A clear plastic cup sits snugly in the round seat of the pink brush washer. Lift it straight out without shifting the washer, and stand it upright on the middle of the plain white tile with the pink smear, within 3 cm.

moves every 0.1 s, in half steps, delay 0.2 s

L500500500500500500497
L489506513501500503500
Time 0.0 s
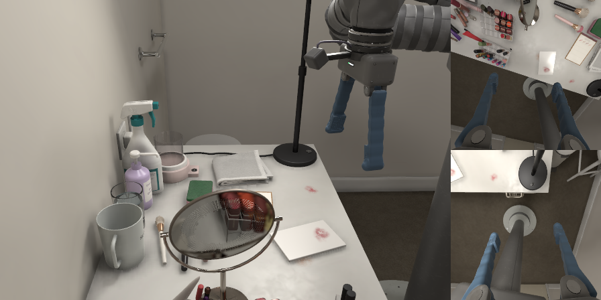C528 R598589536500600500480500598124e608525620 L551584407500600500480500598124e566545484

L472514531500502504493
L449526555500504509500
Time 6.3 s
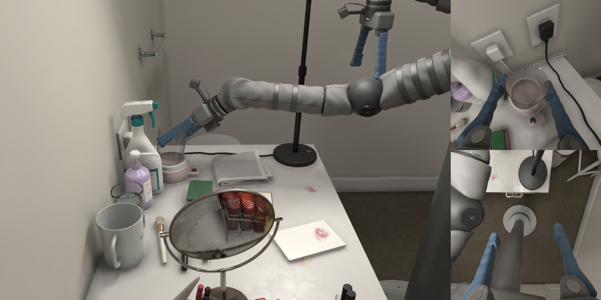C528 R598589536500600500480500598124e608525619 L455637520421561507537538585083e587594498

L505502504
L502488505
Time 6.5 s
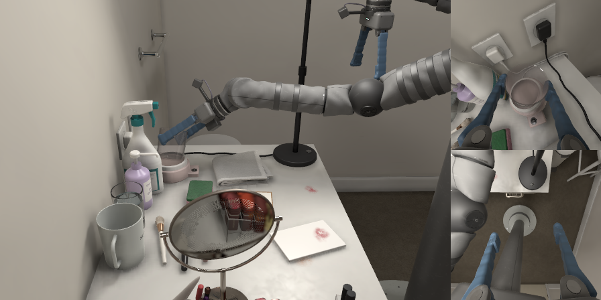C528 R598589536500600500480500598124e608525619 L455637521420559504536543583083e588594500

L502472501504500495500
L498458499512502494500
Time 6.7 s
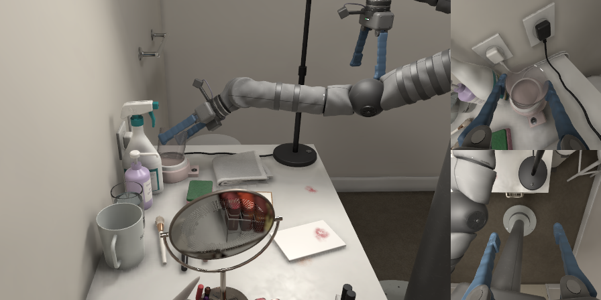C528 R598589536500600500480500598124e608525619 L455637521420559504536543583083e589595500

L498464495512500494500
L497480496
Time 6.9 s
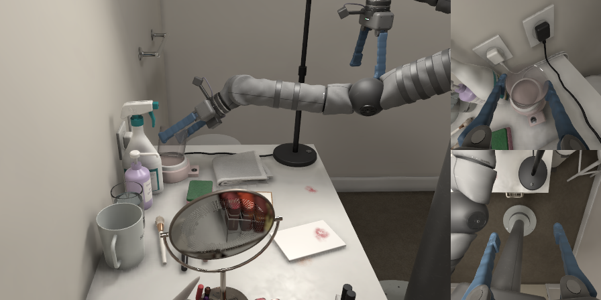C528 R598589536500600500480500598124e608525619 L455635522420560504537542583083e589594501

hold
hold
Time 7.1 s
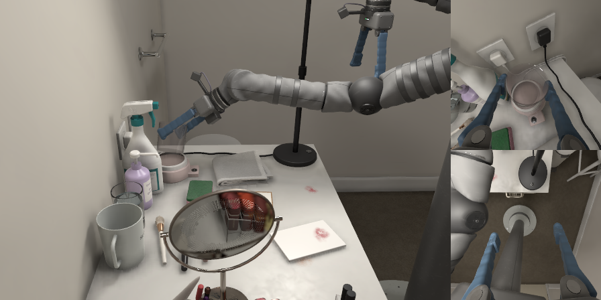C528 R598589536500600500480500598124e608525620 L455632521422562507538538584083e588593501

hold
hold
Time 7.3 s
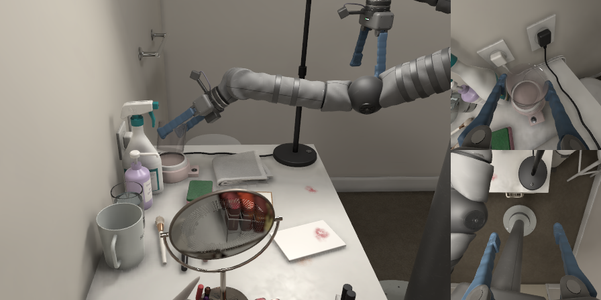C528 R598589536500600500480500598124e608525620 L455631521422562507538538585083e588593501

L511488490509502495500
L526478477520506492500
L554470462528508487500e532546493
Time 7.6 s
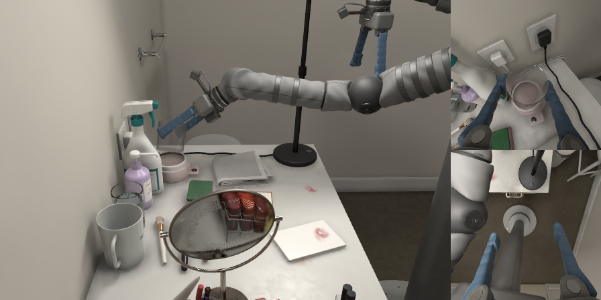C528 R598589536500600500480500598124e608525620 L455631521422562507538538585083e588593501

L578468449535512483500
L599472441536512484500
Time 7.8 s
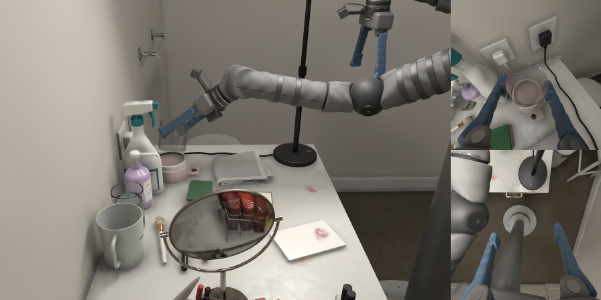C528 R598589536500600500480500598124e608525620 L458629519424564512540531586083e589594501

L614478435534514485500
L621488429526512488500e557576465
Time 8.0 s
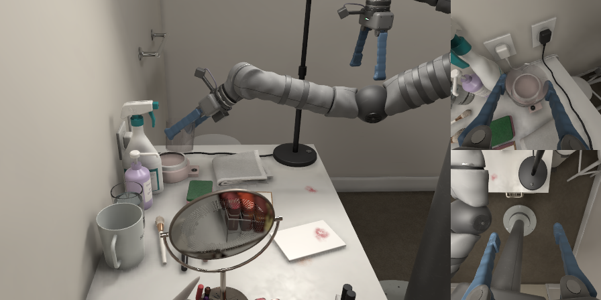C528 R598589536500600500480500598124e608525620 L464627514427565520543521588083e592599500

L622496426518512491500e558580448
L621502423510512494500e563580439
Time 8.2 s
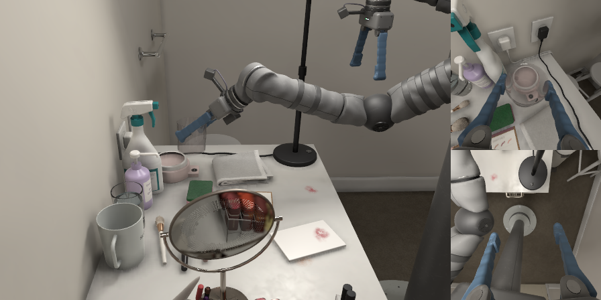C528 R598589536500600500480500598124e608525620 L473625509430566529547511588083e597604499

L621506423504512495500e565574438
L620510420501512498500e568568437
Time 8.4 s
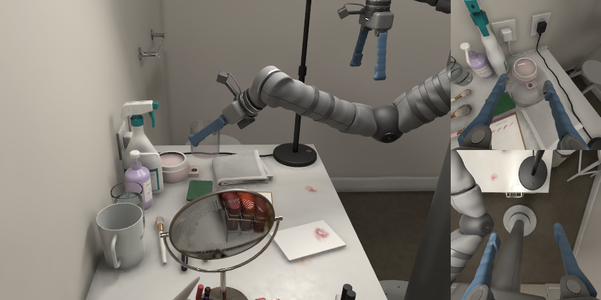C528 R598589536500600500480500598124e608525620 L483625503433566534549506587083e602611496

L617514419501510498500e570564434
L614516415501510498500e570560429
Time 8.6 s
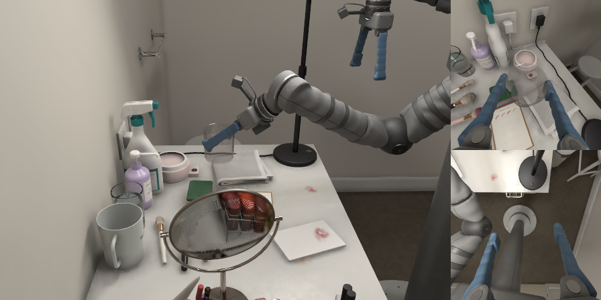C528 R598589536500600500480500598124e608525620 L493625496434566537552505585083e607617491

L611518412501510498500e570552429
L609518408500510500500e564540451
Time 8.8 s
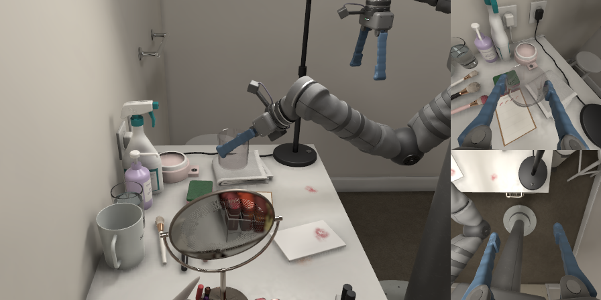C528 R598589536500600500480500598124e608525620 L502626490435566538554504584083e613623486

L607518403498510499500e555528473
L604520399499508497500e544518488
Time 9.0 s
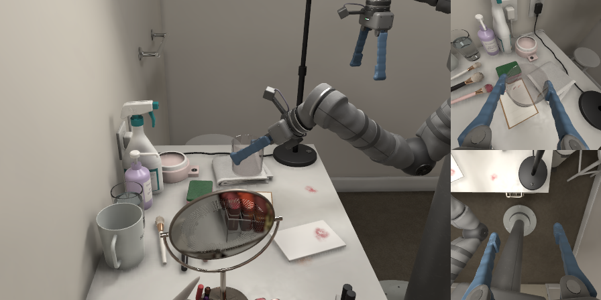C528 R598589536500600500480500598124e608525620 L511627482436566540556504583083e619627481

L599520397499508497500e533514487
L592520391499508497500e522512477
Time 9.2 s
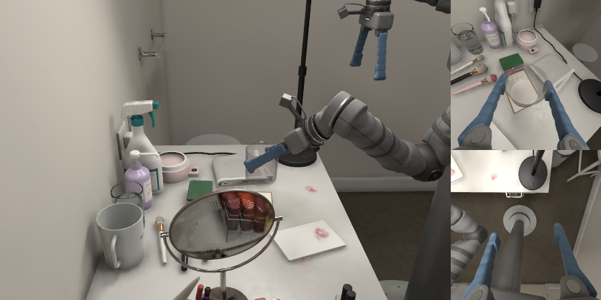C528 R598589536500600500480500598124e608525620 L520629474437566542559505581083e624630478

L588520387499508497500e515512465
L581518382501508498500e506510450
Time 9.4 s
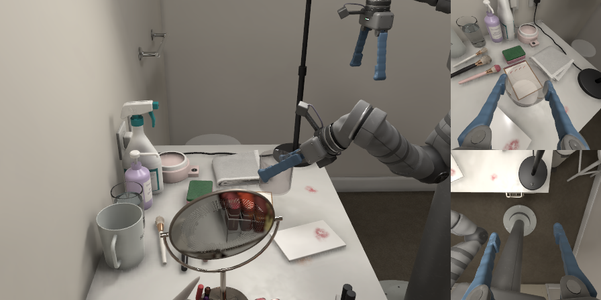C528 R598589536500600500480500598124e608525620 L528630466438566543560504580083e627631477

L572516382500508500500e505510434
L558512393500508500500e502508432
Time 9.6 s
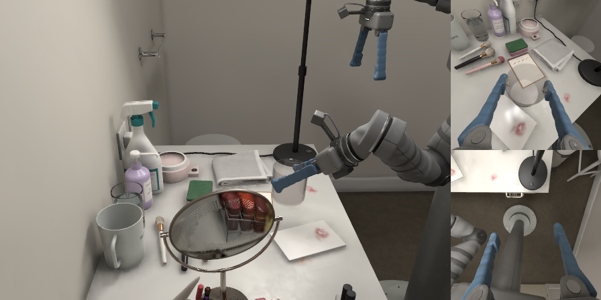C528 R598589536500600500480500598124e608525620 L535632457439566544562504578083e628632475

L543510410e503506435
L526506441e500504453
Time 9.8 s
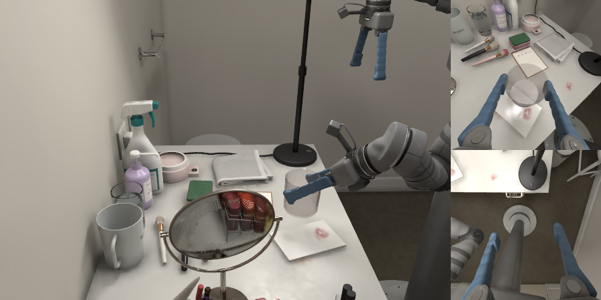C528 R598589536500600500480500598124e608525620 L541633447440566546564504577083e629633471

L513502468498502499500e501502474
hold
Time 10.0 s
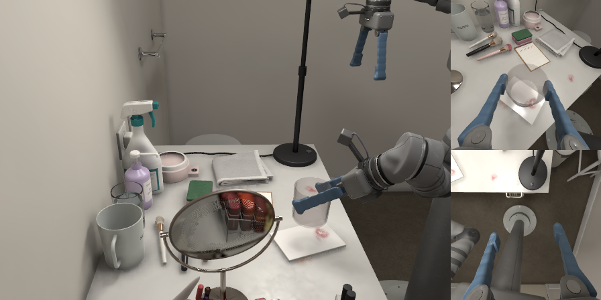C528 R598589536500600500480500598124e608525620 L544634440441566547565504576083e629634465

hold
hold
